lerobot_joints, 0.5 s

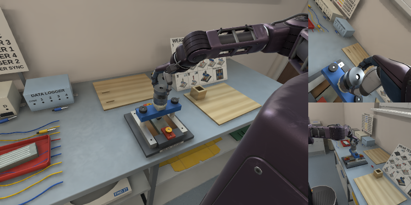R joints 98 48 -103 121 56 -64 69, 495 -103 208, 0 0 -100, 97 24 0, 46, tips 13 9 105, 20 68 105, 5 67 105, -8 36 47, -18 35 43. Torso joints 712. Base. Camera 82 154 514, 69 -39 -61, -44 -90 7
{"j1.pos": 97.8, "j2.pos": 48.0, "j3.pos": -103.4, "j4.pos": 120.7, "j5.pos": 55.9, "j6.pos": -64.1, "j7.pos": 69.1, "grip.pos": 57, "thumb_x.pos": 12.7, "thumb_y.pos": 9.2, "thumb_z.pos": 104.6, "index_x.pos": 20.5, "index_y.pos": 67.8, "index_z.pos": 105.3, "middle_x.pos": 5.4, "middle_y.pos": 67.4, "middle_z.pos": 105.2, "ring_x.pos": -8.1, "ring_y.pos": 35.6, "ring_z.pos": 46.7, "little_x.pos": -18.5, "little_y.pos": 35.4, "little_z.pos": 42.8, "t1.pos": 712.0, "forward.pos": 0.0, "left.pos": 0.0, "turn_left.pos": 0.0}

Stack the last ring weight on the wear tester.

{"j1.pos": 97.5, "j2.pos": 47.6, "j3.pos": -105.6, "j4.pos": 120.5, "j5.pos": 53.9, "j6.pos": -62.5, "j7.pos": 70.6, "grip.pos": 38, "thumb_x.pos": 14.5, "thumb_y.pos": 33.7, "thumb_z.pos": 100.1, "index_x.pos": 19.1, "index_y.pos": 54.9, "index_z.pos": 103.3, "middle_x.pos": 5.2, "middle_y.pos": 55.6, "middle_z.pos": 102.4, "ring_x.pos": -8.2, "ring_y.pos": 34.8, "ring_z.pos": 47.2, "little_x.pos": -18.1, "little_y.pos": 35.0, "little_z.pos": 42.9, "t1.pos": 711.2, "forward.pos": 0.1, "left.pos": -0.1, "turn_left.pos": 0.0}
